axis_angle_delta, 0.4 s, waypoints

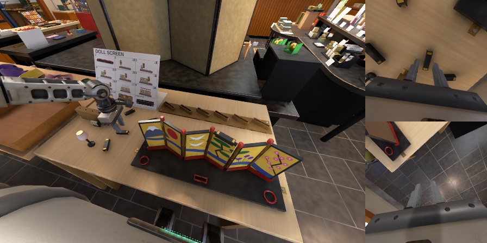R 390 -430 262, 0 0 -100, 91 -42 0, 24. L 395 417 47, 0 0 -100, -97 -23 0, 34. Base. Head 16 48. Camera 116 22 505, 64 18 -74, 28 -96 0

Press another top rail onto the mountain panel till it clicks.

right gripper: 2.5
left position: -0.4 0.1 -3.2; rotation: -0.19 0.68 0.71 0.7
